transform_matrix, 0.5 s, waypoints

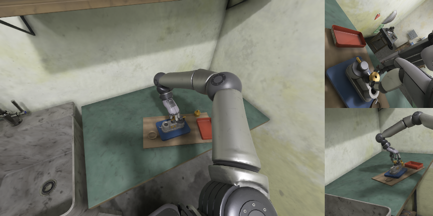R 450 -296 109, 0 0 -100, -100 -2 0, 21, tips 13 22 104, 20 55 105, 5 55 105, -9 36 47. Base. Head -30 48. Camera 119 -41 646, 58 -33 -74, -50 -87 0
matrix: 0.015 -1.000 -0.001 0.450 -1.000 -0.015 0.000 -0.296 0.000 0.001 -1.000 0.109; gripper: 0.021; thumb: 0.013 0.022 0.104; index: 0.020 0.055 0.105; middle: 0.005 0.055 0.105; ring: -0.009 0.036 0.047
base: 0.000 0.000 0.000
head: -0.524 0.839

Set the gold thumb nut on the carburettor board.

matrix: -0.186 -0.983 -0.001 0.439 -0.983 0.186 0.002 -0.298 -0.002 0.002 -1.000 0.128; gripper: 0.006; thumb: 0.014 0.032 0.101; index: 0.020 0.050 0.103; middle: 0.005 0.050 0.103; ring: -0.009 0.035 0.048
base: 0.000 0.001 0.000
head: -0.521 0.839
